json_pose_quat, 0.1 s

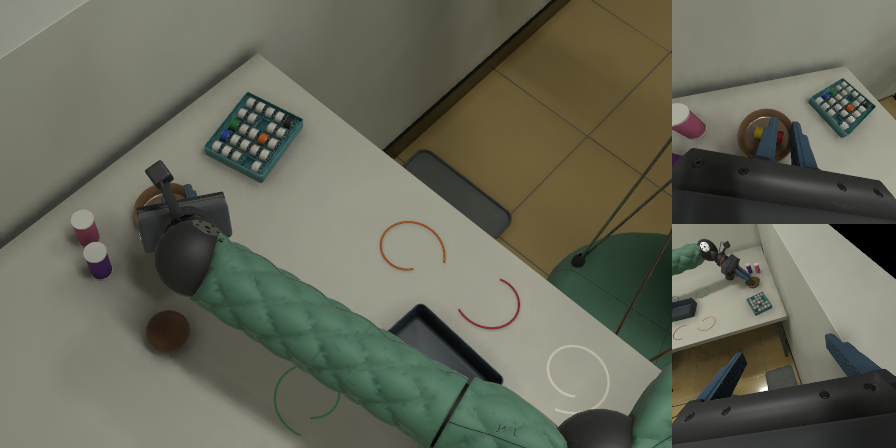R 496 -497 308, 70 30 -64, 45 -89 8, 110. L 931 -111 60, 3 -80 -61, -100 -3 0, 18. Camera 924 560 1135, -16 -47 -87, -97 22 5
{"right": {"position": [0.496, -0.497, 0.308], "rotation": [0.064, -0.878, -0.227, -0.417], "gripper": 0.110}, "left": {"position": [0.931, -0.111, 0.060], "rotation": [0.309, 0.644, -0.623, 0.319], "gripper": 0.018}}

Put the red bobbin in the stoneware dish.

{"right": {"position": [0.495, -0.497, 0.308]}, "left": {"position": [0.931, -0.093, 0.090], "rotation": [0.309, 0.644, -0.623, 0.320], "gripper": 0.045}}
